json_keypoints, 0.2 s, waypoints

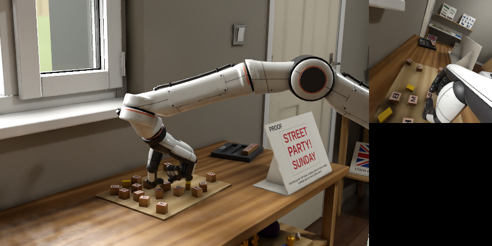R 734 101 772, 19 -10 -98, -47 -88 0, 7, tips 24 46 155, 26 86 157, 9 62 105, -14 57 94, -30 56 85. Base. Camera 179 1162 1218, 42 -88 -21, -90 -43 1
{"arm": {"points": [710.9, 113.2, 889.3, 740.2, 113.0, 772.1, 727.7, 89.4, 772.1], "thumb": [24.4, 45.6, 154.6], "index": [25.5, 85.6, 157.0], "middle": [9.0, 61.7, 105.1], "ring": [-13.9, 56.7, 93.8], "little": [-30.3, 55.6, 84.6]}, "base": [0.0, 0.0, 0.000]}

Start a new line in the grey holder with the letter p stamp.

{"arm": {"points": [711.0, 113.3, 888.9, 738.6, 110.1, 771.8, 729.3, 92.4, 771.7], "thumb": [25.4, 54.9, 150.5], "index": [27.0, 76.5, 151.8], "middle": [9.0, 60.7, 100.1], "ring": [-13.9, 56.8, 89.6], "little": [-29.3, 55.6, 80.6]}, "base": [0.0, -0.1, 0.000]}
